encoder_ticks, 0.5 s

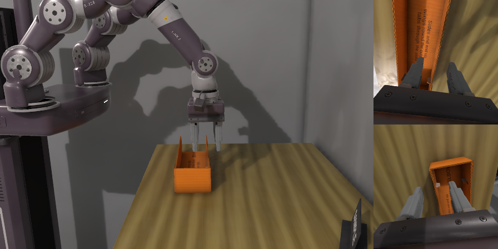R joints -10 39 19 82 0 40 -88, 512 -113 123, 1 0 -100, -99 -14 -1, 53. L joints -23 42 19 78 0 40 -59, 497 7 109, 2 -1 -100, 99 14 2, 49. Torso joints 710. Base. Camera 624 -1032 424, -17 95 -25, 99 17 -3
1938,2488,2269,2978,2046,2499,1044,53,1790,2527,2268,2932,2048,2498,1373,49,710,0,0,2048

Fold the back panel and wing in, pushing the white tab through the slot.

1937,2384,2284,3070,2048,2499,1045,70,1763,2406,2280,3032,2048,2511,1401,70,710,0,0,2048
